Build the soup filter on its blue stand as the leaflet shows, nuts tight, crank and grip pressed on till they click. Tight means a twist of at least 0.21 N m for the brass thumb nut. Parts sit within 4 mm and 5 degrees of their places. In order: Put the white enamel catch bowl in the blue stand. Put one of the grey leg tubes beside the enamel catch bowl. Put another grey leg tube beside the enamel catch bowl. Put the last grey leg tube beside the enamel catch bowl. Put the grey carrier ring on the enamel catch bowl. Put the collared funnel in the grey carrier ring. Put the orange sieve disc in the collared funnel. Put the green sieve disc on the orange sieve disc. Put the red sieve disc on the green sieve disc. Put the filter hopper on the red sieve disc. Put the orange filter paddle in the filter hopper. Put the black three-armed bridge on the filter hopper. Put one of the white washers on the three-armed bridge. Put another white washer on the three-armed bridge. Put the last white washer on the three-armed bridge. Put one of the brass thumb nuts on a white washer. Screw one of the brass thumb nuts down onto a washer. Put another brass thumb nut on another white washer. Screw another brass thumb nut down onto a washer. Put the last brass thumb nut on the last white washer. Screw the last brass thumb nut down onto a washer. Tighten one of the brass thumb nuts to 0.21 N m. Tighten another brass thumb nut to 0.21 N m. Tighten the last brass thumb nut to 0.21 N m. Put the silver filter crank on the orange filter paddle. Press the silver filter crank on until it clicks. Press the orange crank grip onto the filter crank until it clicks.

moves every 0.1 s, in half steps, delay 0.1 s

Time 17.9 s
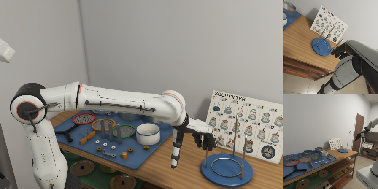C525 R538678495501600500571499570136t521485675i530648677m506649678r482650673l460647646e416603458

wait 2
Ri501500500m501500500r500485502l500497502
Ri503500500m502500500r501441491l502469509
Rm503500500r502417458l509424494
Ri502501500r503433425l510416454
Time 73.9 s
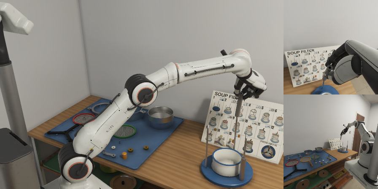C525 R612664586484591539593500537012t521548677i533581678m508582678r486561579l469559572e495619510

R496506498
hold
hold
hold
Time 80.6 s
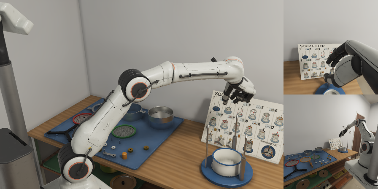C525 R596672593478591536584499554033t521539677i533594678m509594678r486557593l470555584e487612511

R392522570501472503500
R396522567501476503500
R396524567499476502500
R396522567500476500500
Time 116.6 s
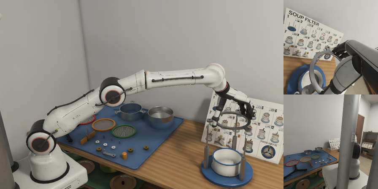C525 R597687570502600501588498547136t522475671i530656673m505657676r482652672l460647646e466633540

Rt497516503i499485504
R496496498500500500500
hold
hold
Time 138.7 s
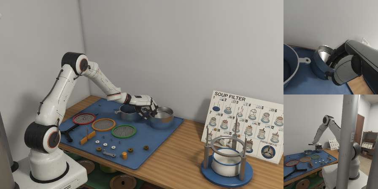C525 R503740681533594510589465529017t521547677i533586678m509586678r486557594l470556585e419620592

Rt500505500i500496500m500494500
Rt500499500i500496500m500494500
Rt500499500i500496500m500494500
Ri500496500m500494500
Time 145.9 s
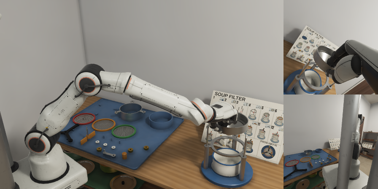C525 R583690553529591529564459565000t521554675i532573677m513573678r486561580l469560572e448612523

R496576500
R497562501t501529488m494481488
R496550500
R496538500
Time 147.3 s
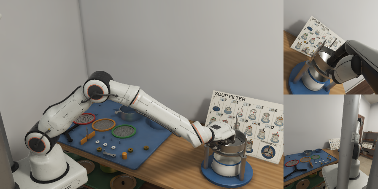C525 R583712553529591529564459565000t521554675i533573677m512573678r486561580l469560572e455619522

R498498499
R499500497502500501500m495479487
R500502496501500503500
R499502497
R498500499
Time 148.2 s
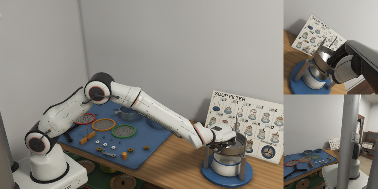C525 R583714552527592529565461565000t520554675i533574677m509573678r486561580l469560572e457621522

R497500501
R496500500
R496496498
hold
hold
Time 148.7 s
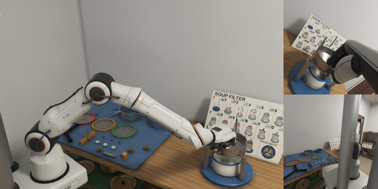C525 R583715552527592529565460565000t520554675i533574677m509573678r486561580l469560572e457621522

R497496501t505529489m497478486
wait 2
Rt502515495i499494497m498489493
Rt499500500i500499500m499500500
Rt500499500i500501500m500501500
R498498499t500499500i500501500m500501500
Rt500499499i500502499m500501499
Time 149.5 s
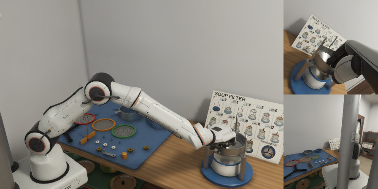C525 R583715552527592529565460565002t520552676i534576678m510575679r486561580l469560572e457621522

Rt500498499i500502499m500502499
Rt501491500i500510500m500513499r500497504l501497503
Rt501491501r500495505l500498504
Rt501495501i500507501m499508500r500498508l501498508
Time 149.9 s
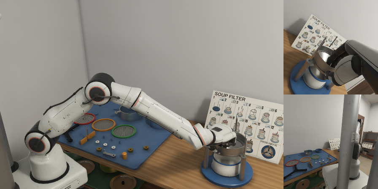C525 R583715552527592529565460565015t521546675i534582677m510583677r486559582l469558574e457621522

Rt500501501r500499506l501499505
hold
Rt500502500r500500503l500500502
Rr500500503l500500502
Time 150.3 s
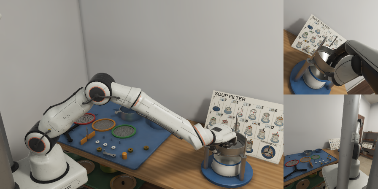C525 R583715552527592529565460565021t521545677i534587678m509588678r486557589l469556580e457621522

Rr500500503l500500502
R496494500r500500503l501500502
R496488500l501500502
R497478501
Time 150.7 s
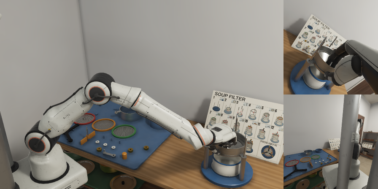C525 R583714552527592529565460565020t521546676i534587678m509588678r486557593l470556584e456621522

R498470499l500499501
R498462499
R498456499
R496466500
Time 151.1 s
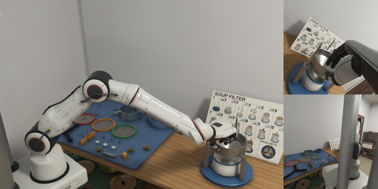C525 R583708552527592529565460565020t521546676i534587678m509588678r486557594l469555585e455619522

R497482501
R497494501
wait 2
Rt500498501i500504502m500499500
Rt500486503i499519504m499491494
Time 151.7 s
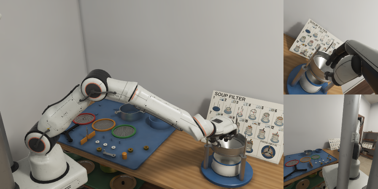C525 R583705552527592529565460565020t521546676i534587678m509588678r486557594l469555585e454618522

Rt500465504i498539504m498474466
Rt501455500i494547499m499478445
Rt501456495i490539494m501490449
Rt500472495m502501467
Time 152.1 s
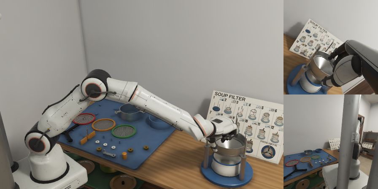C525 R583705552527592529565460565062t521512680i531627682m507562640r486557594l469555585e454618522

Ri494508497m501500484
Rt500496499
hold
hold
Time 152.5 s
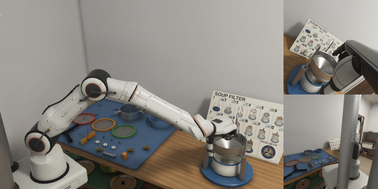C525 R583705552527592529565460565100t521484675i521648676m509562606r486557594l469555585e454618522

R497478501t500511502i500495502
R495456502499500502500t500516502i500489502
R487434514t500515501i500490501
R476430531497500501500t500510500i500489500
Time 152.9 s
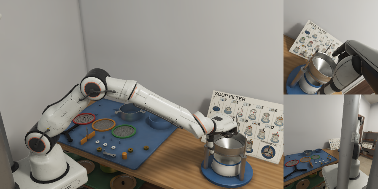C525 R583699552526592529565461565082t522497677i521639678m508562606r486557594l469555585e451615523

R456448562493502506500t500510500i500490500
R438474589489502511500t500511500i500489500
R430490603489502511500t500510500i500489500
R429490607489502511500t500509500i500489500
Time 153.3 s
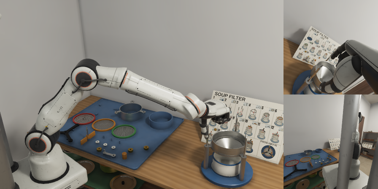C525 R572690567522594524568467566061t522511677i521625678m508562606r486557594l469555585e440605531

R427490606489500511500t500508499i500489498
R428490604490500509500t500508495i500489491
R428492604490502509500t500509489i501488482
R429490607489502511500t501509483i502489482
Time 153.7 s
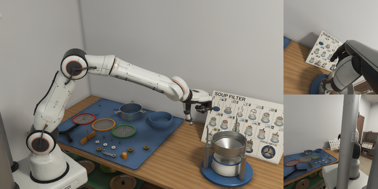C525 R559689587516597517571476567044t522521675i522610675m508562606r486557594l469555585e431600538

R429490607491502511500t500504490i502490489
R428492604492502509500t501504490i502490496
R424498598492500509500t501508494i501494499
R418502598492500509500t502512495i501494500
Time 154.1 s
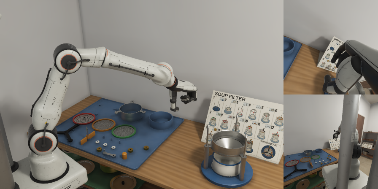C525 R541688613509599509574488567026t523531658i524594657m509562606r486557594l469555585e422597546

R415514588492502509500i500496500
R408522578492502508500t501506499
R404532568497502503500t500501500
R399540559t500501500
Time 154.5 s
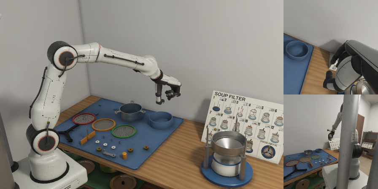C525 R524691630503600503575496566013t525541655i525591657m509562606r486557594l469555585e417596550

R397548550502502501500t500497500
R396552541t500502499i501496499m500500499r500500499l501500499
R398554537502502501500t500502500i500499500m500501500r500501500l501500500
R405552534t500504499i500497499m500500499r500500499
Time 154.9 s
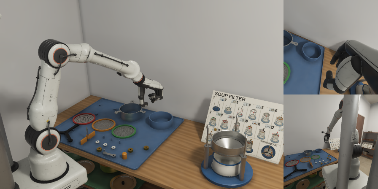C525 R499703643504600503576495565012t524542654i525589656m509562605r486557593l470555584e408593551

R413548531502502501500t500501500i500501500m500500501r500500501
R418546529i500501500
R418544529500502500500
R418546529500502500500
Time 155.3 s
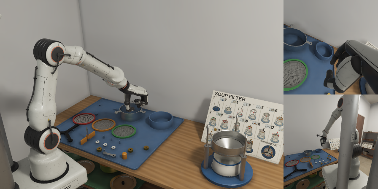C525 R483712649504600504576495564010t524544654i525589656m509562605r486557594l470555584e405593553

R418544529502502501500
R416548530502502501500
R405554534
R398558537503502499500
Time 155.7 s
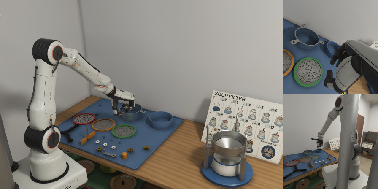C525 R465723656504600503577494563011t524544654i525590657m509562606r486557594l470555585e403594558

R396558536
R398556537
R403554535502502501500
R410550534
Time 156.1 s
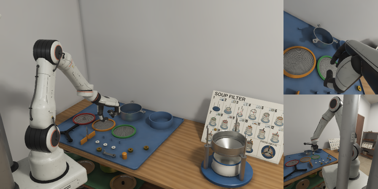C525 R439737666506600504578493562011t524544654i525590657m509562606r486557594l470555585e397599572

R420544529
R434536527
R446530525
R458522523500500500500
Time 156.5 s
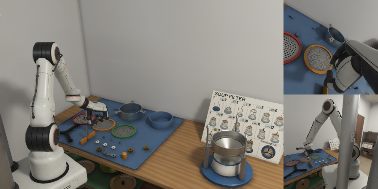C525 R424746672506600504579493561011t524544654i525590657m509562606r486557594l470555585e393603580

R471514518
R482508512
hold
hold
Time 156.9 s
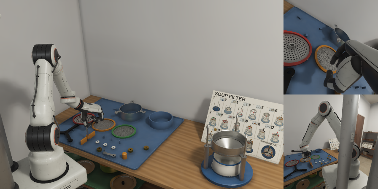C525 R417750676506600504579493561011t524544654i525590657m509562606r486557594l470555585e389607585

hold
hold
hold
R502498496
hold
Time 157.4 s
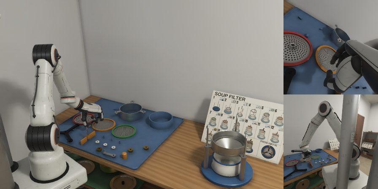C525 R417750676506600504579493561011t524544654i525590657m509562606r486557594l470555585e390607585

R502498496
hold
hold
R497510503
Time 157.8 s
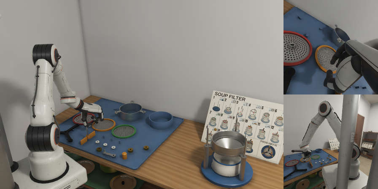C525 R417750676506600504579493561011t524544654i525590657m509562606r486557594l470555585e390607585

R495522507
R496530505
R498528499502500501500
R501522498
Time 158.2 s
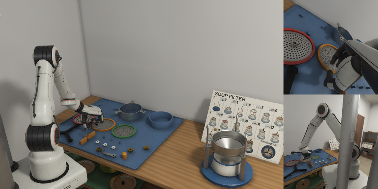C525 R416756677506600504579493561011t524544654i525590657m509562606r486557594l470555585e389610589

R501514498
hold
hold
hold
R502500496
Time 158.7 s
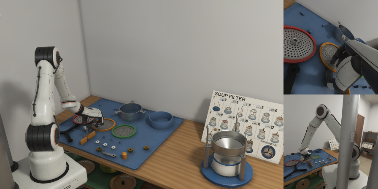C525 R416758677505600504579493561011t524544654i525590657m509562606r486557594l470555585e389611591

R501502498
R501504498
R499504497
R499504497
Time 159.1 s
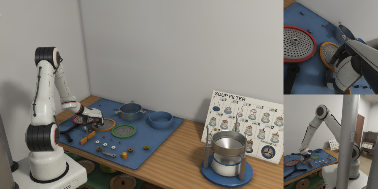C525 R416759677506600505579493561011t524544654i525590656m509562606r486557594l470555585e389612591

hold
Ri499500501
Rt500500501
hold
Rt500505501i500496501
hold
Rt500504500i500495500
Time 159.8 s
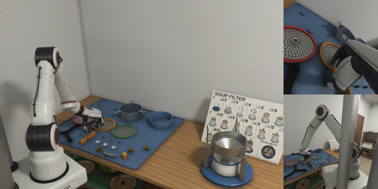C525 R416759677506600505579493561007t524546655i525588657m509562605r486557594l470555585e389612591

Rt500503499i500495500
hold
Rt500502500i500496501
R500504496t500503501i500496501
Rt500498500i500496501
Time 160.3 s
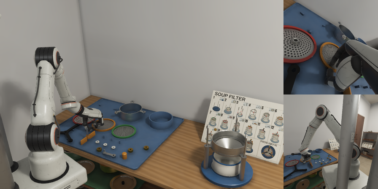C525 R416759678506600505579493561001t524550655i526583656m509561605r486557594l470555585e389612591

Ri500496501
Ri500496501
Ri500496501
Ri500496500
Rt501505499i501498499r500500499
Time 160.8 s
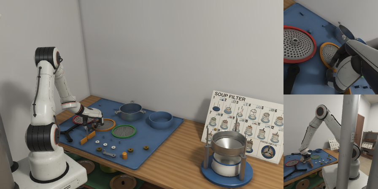C525 R416759678506600505579493561000t524548654i526577656m509561605r486557594l470555585e389612591

Rt502513495i502491495m500500496r500501496l500501497
Rt502520491i503484490m500499495r500500496l501500496
Rt502520490i503482490m500500495r500500496l501501496
Rt502520490m500500495r500500496l501501496
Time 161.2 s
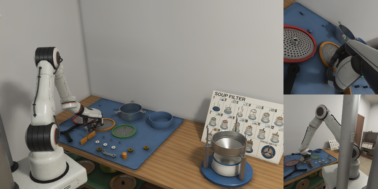C525 R416759677505600505579493561000t525552654i528576655m509561600r486557590l470556581e389612591

Rm500500495r500500496
Ri503482489m500500496r500501496l500501497
Rm500500496r500501496l500501497
Rt504520489m500500496r499501496l500501497
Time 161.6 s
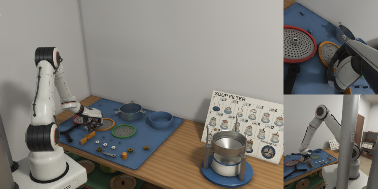C525 R416759678505600505579493561000t523552654i526576656m509561595r486558585l470558576e389612591

R502496496m500501496r499501496l500501497
R502494496
R502486496m500502498r500502498l500501498
R500474496
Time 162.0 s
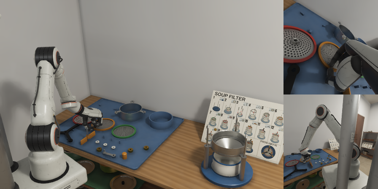C525 R416759677505600504579493561000t523552654i526576656m509562591r486558581l469559573e389612591

R510456491
R526440479m500501499r499502499
R548436464
R567440450497500501500
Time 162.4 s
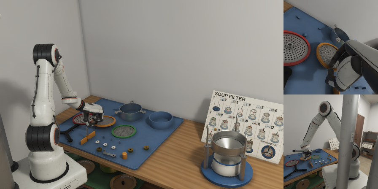C525 R422747673506600505579493561000t523552654i526576656m509564589r485561580l469559572e392604581

R576448443
R580450440499500502500
R577452441499498502500
R577450441
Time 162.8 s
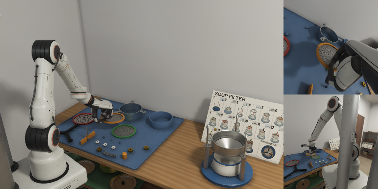C525 R439736661504600504578494562000t523552654i526576656m509564589r485561580l469559572e397597566

R580448440497500501500
R579450442
R578450444498500499500
R577450441498500499500
